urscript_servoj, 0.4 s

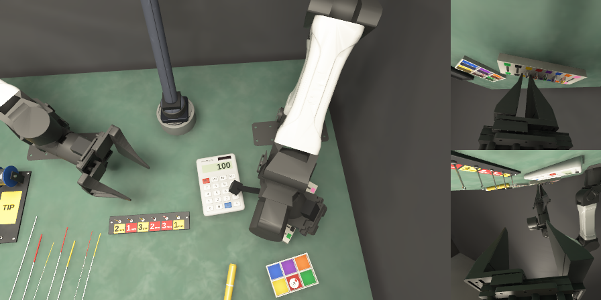R joints 51 -61 173 -11 78 -6, 206 -72 112, 45 88 -18, -89 44 -6, 75. L joints 23 -11 135 48 121 76, 289 258 33, 30 43 -85, -81 58 0, 13. Camera 393 120 701, -38 1 -92, 6 100 -2
servoj([0.8826, -1.0596, 3.0115, -0.1983, 1.3561, -0.0999]) # right
rq_move(0) # right
servoj([0.4049, -0.1852, 2.3644, 0.8354, 2.1163, 1.3207]) # left
rq_move(211) # left

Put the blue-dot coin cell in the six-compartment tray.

servoj([0.4088, -0.1804, 2.3686, 0.8313, 2.1209, 1.3240]) # left
rq_move(255) # left
